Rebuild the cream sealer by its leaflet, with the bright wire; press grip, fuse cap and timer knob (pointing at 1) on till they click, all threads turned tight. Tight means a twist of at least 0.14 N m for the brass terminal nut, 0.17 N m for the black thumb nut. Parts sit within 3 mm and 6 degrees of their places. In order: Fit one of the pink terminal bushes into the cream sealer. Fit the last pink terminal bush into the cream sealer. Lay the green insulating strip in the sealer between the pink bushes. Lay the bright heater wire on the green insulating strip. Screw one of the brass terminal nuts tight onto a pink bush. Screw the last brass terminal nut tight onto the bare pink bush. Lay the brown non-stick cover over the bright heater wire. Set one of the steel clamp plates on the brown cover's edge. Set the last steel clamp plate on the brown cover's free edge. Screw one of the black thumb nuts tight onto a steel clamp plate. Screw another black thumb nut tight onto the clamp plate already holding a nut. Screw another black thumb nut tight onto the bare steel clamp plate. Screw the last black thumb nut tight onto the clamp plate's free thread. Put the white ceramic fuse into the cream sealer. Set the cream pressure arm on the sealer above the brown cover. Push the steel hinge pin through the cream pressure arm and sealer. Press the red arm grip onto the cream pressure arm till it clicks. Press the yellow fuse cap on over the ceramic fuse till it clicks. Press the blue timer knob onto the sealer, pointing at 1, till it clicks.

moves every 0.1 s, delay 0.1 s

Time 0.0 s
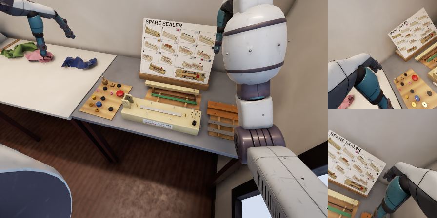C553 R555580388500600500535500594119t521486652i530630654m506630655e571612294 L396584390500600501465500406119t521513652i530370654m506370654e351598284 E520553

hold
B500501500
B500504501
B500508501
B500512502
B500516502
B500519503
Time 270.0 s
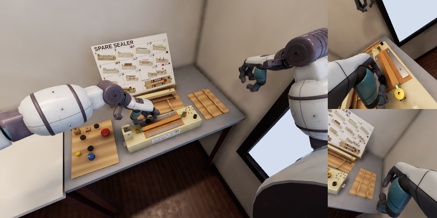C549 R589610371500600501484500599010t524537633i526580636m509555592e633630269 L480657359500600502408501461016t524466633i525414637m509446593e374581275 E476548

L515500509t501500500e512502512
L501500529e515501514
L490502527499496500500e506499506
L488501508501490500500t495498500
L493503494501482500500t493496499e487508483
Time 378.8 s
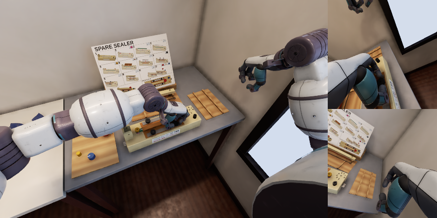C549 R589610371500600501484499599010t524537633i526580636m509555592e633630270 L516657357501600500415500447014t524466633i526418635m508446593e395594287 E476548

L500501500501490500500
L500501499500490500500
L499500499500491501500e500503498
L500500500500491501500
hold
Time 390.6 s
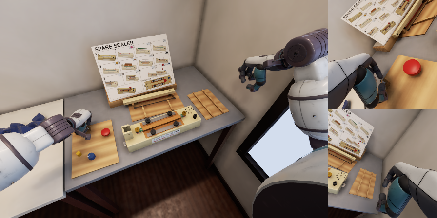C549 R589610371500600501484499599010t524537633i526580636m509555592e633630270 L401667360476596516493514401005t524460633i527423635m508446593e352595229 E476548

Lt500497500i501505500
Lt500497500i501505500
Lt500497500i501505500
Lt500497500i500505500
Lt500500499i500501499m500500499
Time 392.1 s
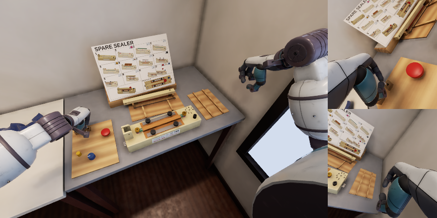C549 R589610371500600501484499599010t524537633i526580636m509555592e633630270 L401663360476596516493514401000t524454633i527432635m509446586e351593229 E476548

L501495500
L504490501
L511487503
L519489504e503499512
L528491506e507502518
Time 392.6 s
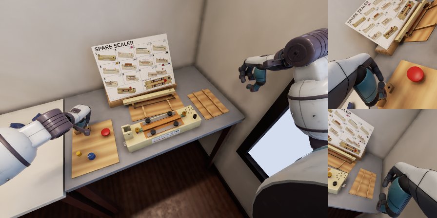C549 R589609371500600501484499599010t524537633i526580636m509555592e633630270 L404659361476596516493515401000t524454633i527432635m509446586e351593230 E476548

L535492509e511505523
L543493511e516510528
L548493512e519512532
L552494512e522513535
L554493513e525512537
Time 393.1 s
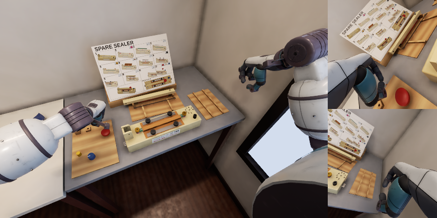C549 R589610371501600501484500599010t524537633i526580636m509555592e633630270 L424655365477596516493514401000t524454633i527432635m509446586e357596241 E476548

L555494514e528512537
L556494514e531512537
L555494513e533511537
L556494512500499500500e534510536
L556493510e535509535
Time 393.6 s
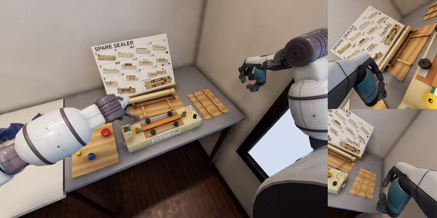C549 R589609371501600501484500599010t524537633i526580636m509555592e633630270 L451652371477596516493514401000t524454633i527432635m509446586e372602260 E476548

L556493508e536508533
L556494505e537508530
L557494503501500500500e539507529
L557494500e539506527
L556494498e540506525
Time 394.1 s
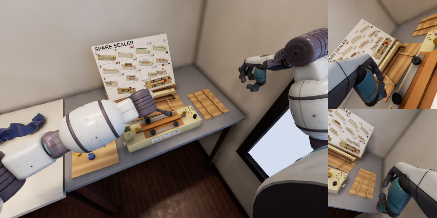C549 R589609371501600501484500599010t524537633i526580636m509555592e633630270 L480649374477596516494515401000t524454633i527432635m509446586e391606276 E476548

L557493497e542506524
L557494496e543505522
L556494495e544504521
L556493495e545503520
L556494495e547502518
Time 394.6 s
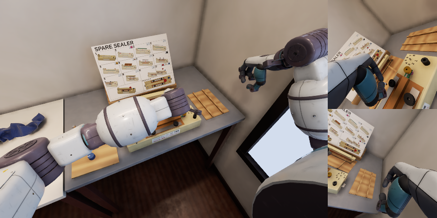C549 R589609371501600501484500599010t524537633i526580636m509555592e633630270 L505646372477596516494515401000t524454633i527432635m509446586e412608288 E476548

L555495495500499499500e544492521
L550495496e538483523
L544497496e535486518
L536501497e531495510
L529504497
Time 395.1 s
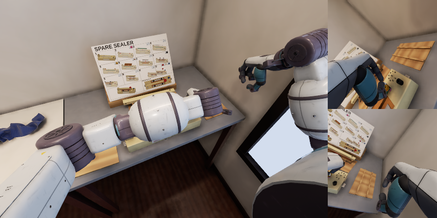C549 R589610371501600501484500599010t524537633i526580636m509555592e633630270 L533644369477596515495515401000t524454633i527432635m509446586e433605298 E476548

L518509498
L509510499
L503507500
hold
hold
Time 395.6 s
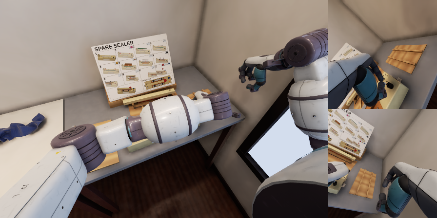C549 R589610371500600501484499599010t524537633i526580636m509555592e633630270 L540648369477596515495515401000t524454633i527432635m509446586e441606298 E476548

hold
L500501501500500501500
L500502502
L501503502499500501500
L501503501
L500503500
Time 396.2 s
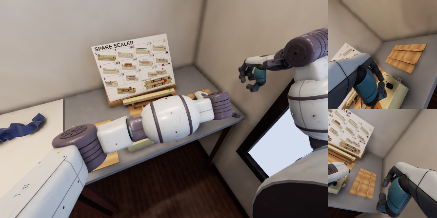C549 R589610371500600501484499599010t524537633i526580636m509555592e633630270 L540648369476596515495514401000t524454633i527432635m509446586e442606298 E476548

hold
L500502500
L500502500
L500503500
L500503500
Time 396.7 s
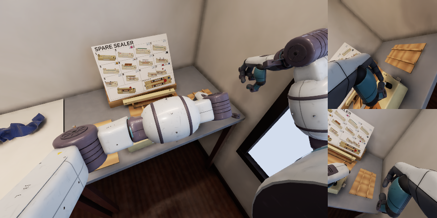C549 R589610371500600501484499599010t524537633i526580636m509555592e633630270 L540650370476596515495514401000t524454633i527432635m509446586e442606298 E476548

L500504500
L500504500
L500505500
L500504500
L500504500
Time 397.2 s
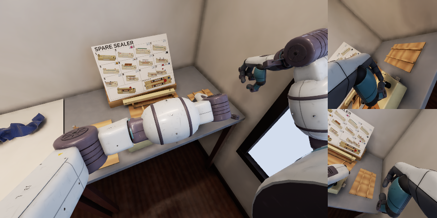C549 R589610371500600501484499599010t524537633i526580636m509555592e633630270 L540652370476596515495514401000t524454633i527432635m509446586e442607298 E476548

L500504500
hold
hold
L500500500
hold
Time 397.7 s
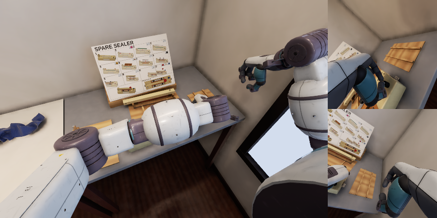C549 R589610371500600501484499599010t524537633i526580636m509555592e633630270 L540653370476596515495514401000t524454633i527432635m509446586e442608297 E476548

hold
Lt501499500i500501500
Lt499500500i500501500
Lt500501500i500499500
hold
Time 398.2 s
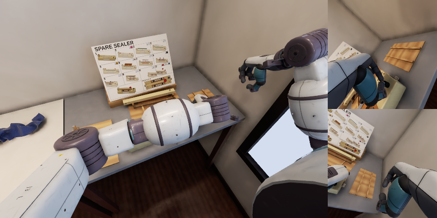C549 R589610371500600501484499599010t524537633i526580636m509555592e633630270 L540653370476596515495514401000t524455633i527432636m509446586e442608297 E476548

Lt501501500i500498500
Lt500502500
Lt500505500i499495500
Li499494500m500500503
Lt500502500m500501504
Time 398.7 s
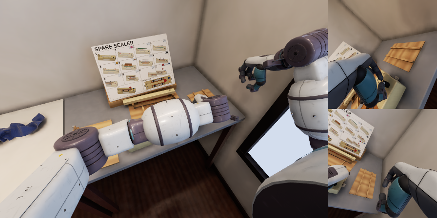C549 R589610371500600501484499599010t524537633i526580636m509555592e633630270 L540653370476596515495514401000t524457633i527429636m509446586e442608297 E476548

Lm500501504
Lm500500503
Lm500499502
L500497500t501500500m500499502
L500492500e499494504
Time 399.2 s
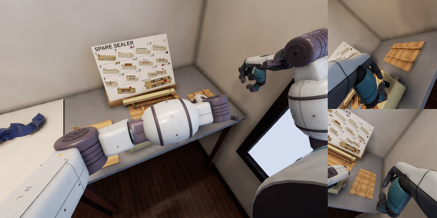C549 R589610371500600501484499599010t524537633i526580636m509555592e633630270 L540653370476596515495514401004t523460633i526424636m509446591e442608297 E476548

L500484500
L499478501
L497472502
L495469505
L492470506e493479510
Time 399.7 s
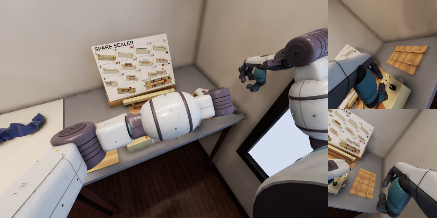C549 R589609371500600501484499599010t524537633i526580636m509555592e633630270 L540644370476596515495514401005t524460633i526424636m509446592e441604299 E476548

L491475507e489470513
L491480507e489471512
L493486506e493482507
L495491504
hold
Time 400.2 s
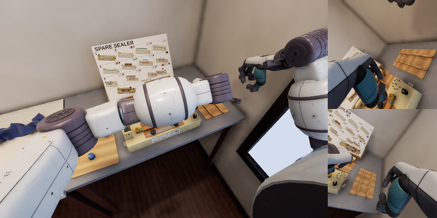C549 R589610371500600501484500599010t524537633i526580636m509555592e633630270 L536632373476596515495514401005t524460633i526424636m509446592e437593304 E476548

hold
hold
Lt500501501i500498502m500500501
Lt500508509i498488512m499499512
Lt500524519i501469519m498484540
Lt501544518i505455515m499450557
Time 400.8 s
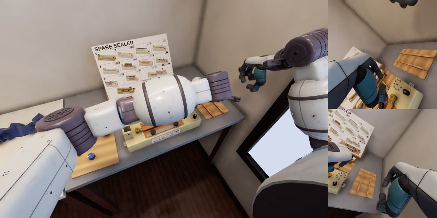C549 R589610371500600501484499599010t524537633i526580636m509555592e633630270 L535632373476596515495514401009t524462636i526420641m508446596e437593304 E476548

Lt499541509i505462504m500434546
Lt497528500i507480498m502442520
Lt497513497i504494498m502468502
Lm501487499
Li501497499m501495500
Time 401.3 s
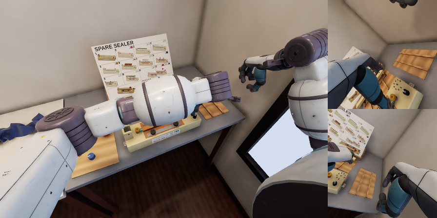C549 R589610371500600501484499599010t524537633i526580636m509555592e633630270 L535632373476596515495514401117t522511653i532373655m508374655e437593304 E476548

hold
hold
L496498503t500491502i500502500m500503500
L492497507501499500500t500488502i500506501m500506500
L484500513502498499500t500486501i500508500m500509500
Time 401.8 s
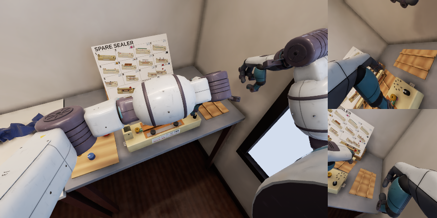C549 R589610371500600501484499599010t524537633i526580636m509555592e632630270 L534631374476596515495514401116t522509653i533376655m509371655e436593304 E476548

L479505517502497498500t500488500i501506499m500510500
L474509520503496497500t499489500m500511500
L474509521504496497500t499490500i501504499m500511500e482504494
L473511520505496497500t500489500i500507499m500511500e482504494
L473510521505495497500t500489500i500509500m500511500e483504493
